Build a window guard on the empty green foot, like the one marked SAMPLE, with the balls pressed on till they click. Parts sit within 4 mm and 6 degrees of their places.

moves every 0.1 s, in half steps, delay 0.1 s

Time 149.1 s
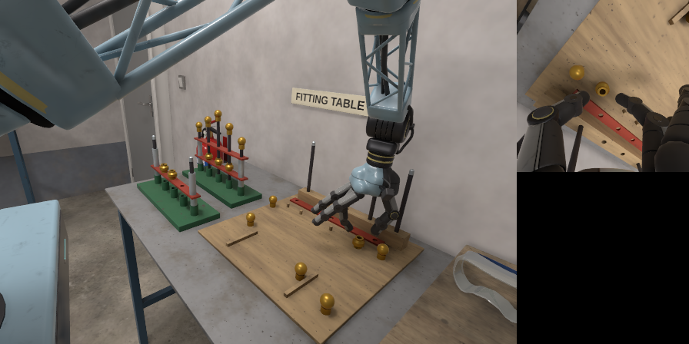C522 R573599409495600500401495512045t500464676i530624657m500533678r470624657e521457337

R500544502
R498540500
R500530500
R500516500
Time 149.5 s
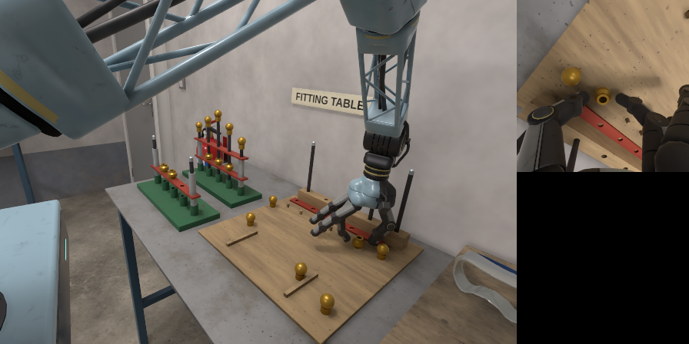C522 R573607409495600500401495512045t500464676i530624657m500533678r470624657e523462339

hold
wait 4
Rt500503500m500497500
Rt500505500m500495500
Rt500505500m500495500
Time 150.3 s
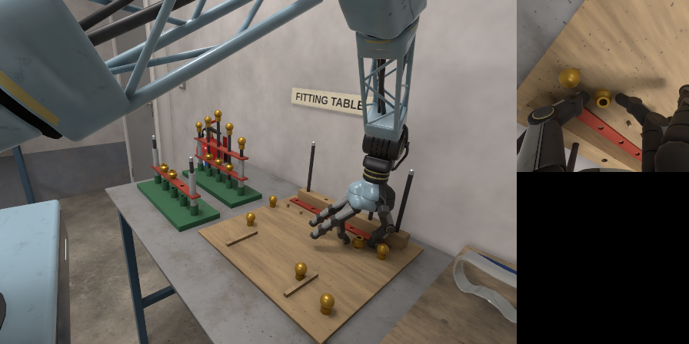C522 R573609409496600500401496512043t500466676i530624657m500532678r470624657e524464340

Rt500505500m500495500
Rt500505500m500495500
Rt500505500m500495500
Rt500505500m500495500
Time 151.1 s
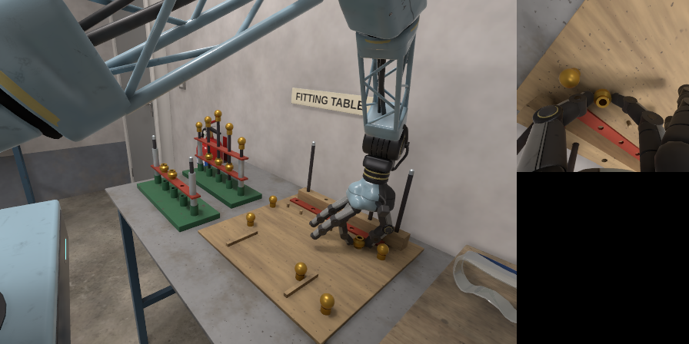C522 R573609409496600500401495512028t500473675i530622659m500524678r470622659e524464340

Rt500511497i500492506r500492506
Rt500511497i500492506r500492506
Ri500492505r500492505
Ri500492505r500492505
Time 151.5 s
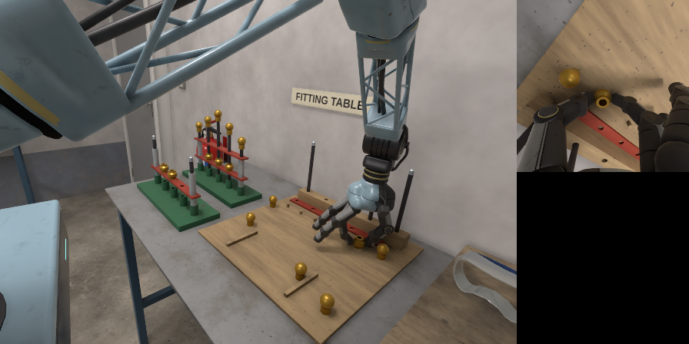C522 R573609409496600500401496512026t500474675i530612666m500523678r470612667e524464340

R498496500i500492505r500492505
R489482507i500492504r500492505
R474466519i500492504r500492504e475472509
R448450536i500493504r500492504
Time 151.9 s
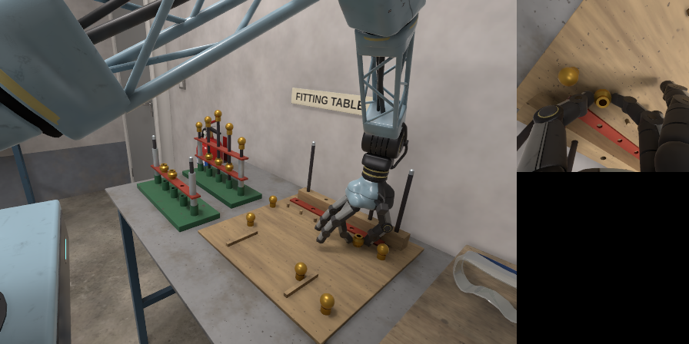C522 R571606411496600501401495512026t500474675i530601673m500523678r470601673e522461340

R429444550500498500500
R416444557i500496503r500496502
R414446560500498500500
R410450562500498500500
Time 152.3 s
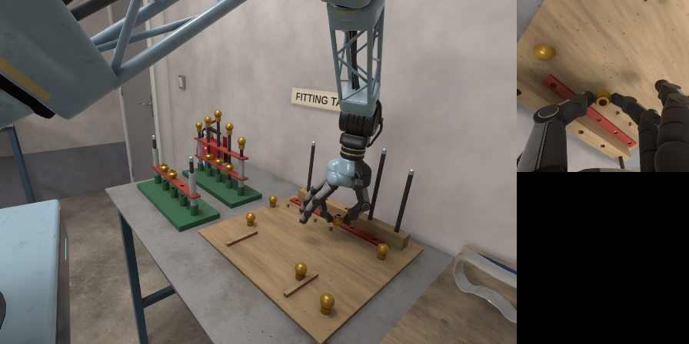C522 R555595422496600501401496511026t500474675i530596676m500523678r470595676e512453344

R410450564
R408452562500498502500
R408452560
R407452556500498500500
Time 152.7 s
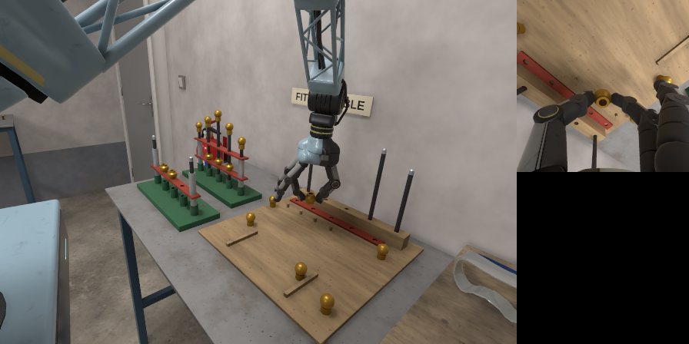C522 R537585434496600501401496510026t500474675i530595677m500523678r470595676e502447349

R405452552500496500500
R403452551
R402452547e444474518
R400452541
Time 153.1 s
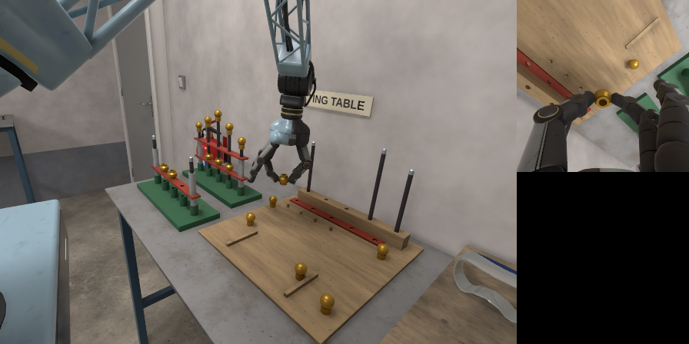C522 R520577444496600501400496509026t500474675i530595677m500523678r470595676e494443352

R397452537500498500500
R395452533
R397452529
R394452525498498502500
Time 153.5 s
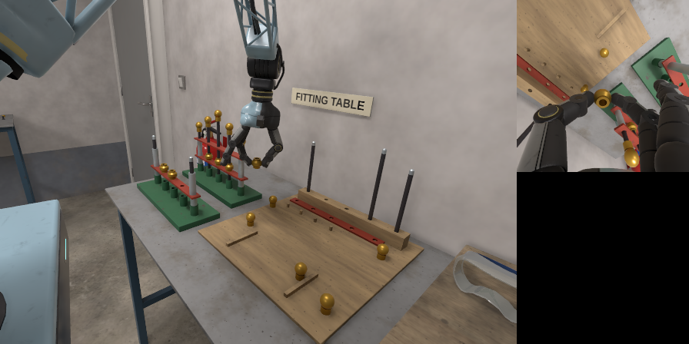C522 R499567451496600501400496508026t500474675i530595677m500523678r470595676e482437355

R394452523500496502500
R391454520
R389456516500498500500
R387466514
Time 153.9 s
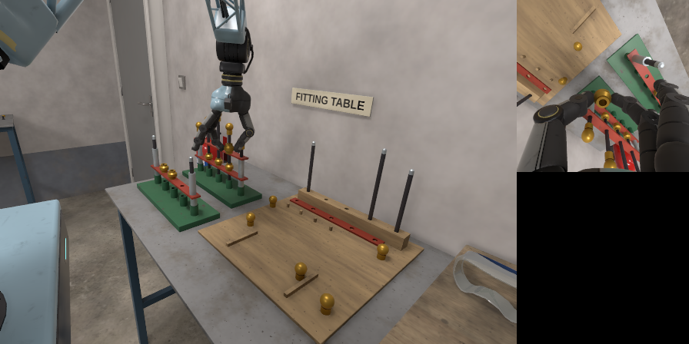C522 R474557456496600501400496506026t500474675i530595677m500523678r470595676e469431355

R387480514500498500500
R389508512
R395534511500498502500
R415568511
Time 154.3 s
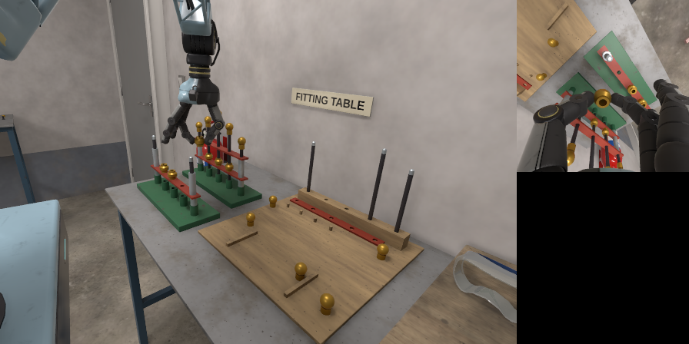C522 R454556458496600501400496505026t500474675i530595677m500523678r470595676e462430356

R437590511500498500500
R460604504500498500500
R478604502e493542547
R492584499e496536537
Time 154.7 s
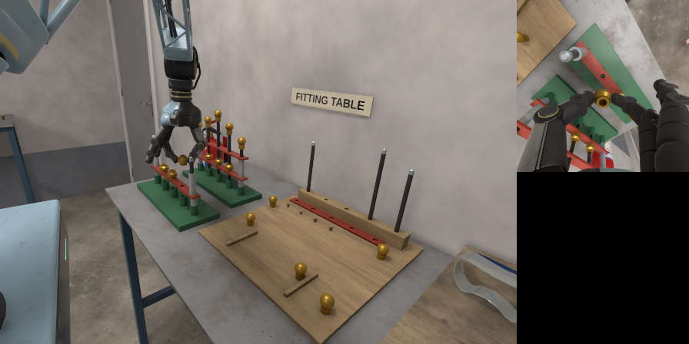C522 R442575460496600500400496504026t500474675i530595677m500523678r470595676e458436366

R498558498
R500528498
hold
hold
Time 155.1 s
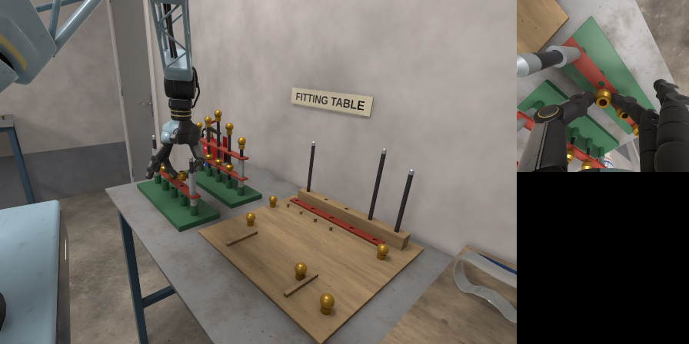C522 R442585460496600500400496504026t500474675i530595677m500523678r470595676e457442372

hold
R500498500
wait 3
R501504488
R502510480
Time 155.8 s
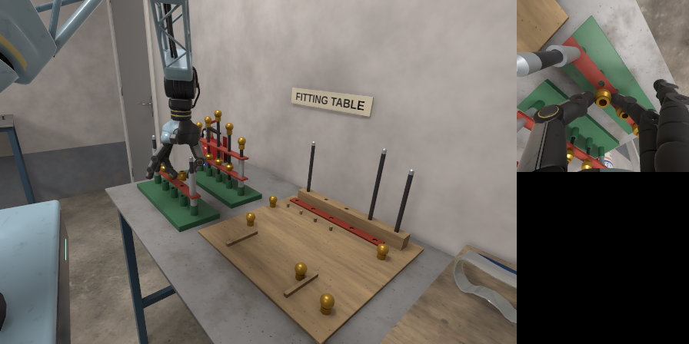C522 R442585460496600501400496504026t500474675i530595677m500523678r470595676e457442372

R502512478
R502510486
R501510492
R500508496
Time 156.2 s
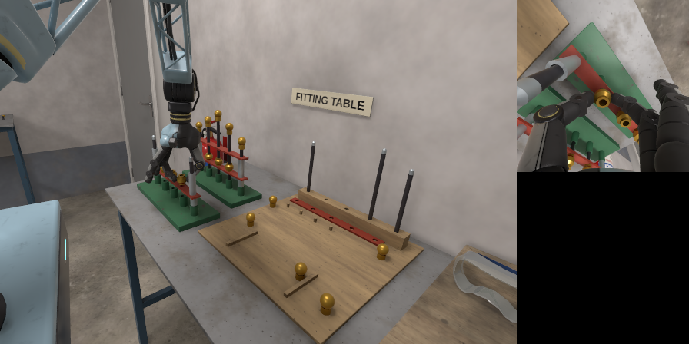C522 R442587457496600501400496504026t500474675i530595677m500523678r470595676e458441371

hold
hold
hold
R500500500t500505499m500492498
